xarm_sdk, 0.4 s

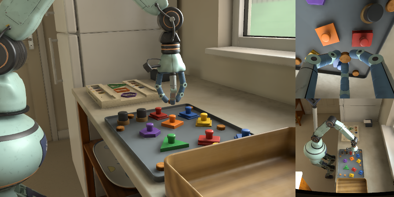R 450 -136 75, 0 -1 -100, 34 94 -1, 22, tips 0 -18 147, 17 10 147, -17 10 147. Base. Camera 43 -945 321, 36 90 -26, 92 -38 -5
arm.set_servo_cartesian([450.5, -135.9, 74.8, -179.6, 0.0, 160.1])
arm.set_gripper_position(133)
arm.move_thumb(0.0, -17.9, 147.0)
arm.move_index(16.9, 9.7, 147.0)
arm.move_middle(-17.2, 10.2, 146.8)
base.move(0.0, 0.0, 0.0)

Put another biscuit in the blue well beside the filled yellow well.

arm.set_servo_cartesian([463.4, -35.4, 75.3, -179.9, -0.1, 160.1])
arm.set_gripper_position(112)
arm.move_thumb(0.0, -16.3, 146.5)
arm.move_index(15.1, 8.4, 146.6)
arm.move_middle(-15.9, 9.6, 146.6)
